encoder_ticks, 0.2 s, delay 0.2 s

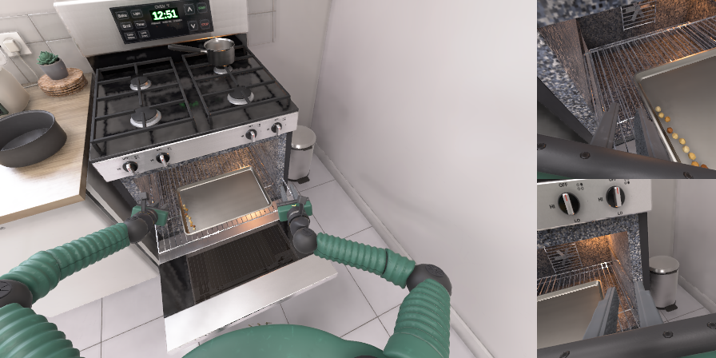R joints 57 112 75 118 -8 -64 78, 654 -141 736, 95 3 -30, 6 -99 10, 24. L joints 57 80 54 94 28 -27 72, 688 357 655, 76 5 -64, -17 -95 -28, 24. Torso joints 471. Base. Camera 110 -8 1454, 64 -7 -76, -11 -99 0
2693,3326,2897,3393,1952,1319,2934,24,2699,2958,2662,3119,2367,1739,2863,24,471,0,0,2048

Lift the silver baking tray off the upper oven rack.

2668,3317,2905,3294,2100,1466,2924,24,2732,3088,2757,3092,2297,1679,2969,24,471,0,0,2048
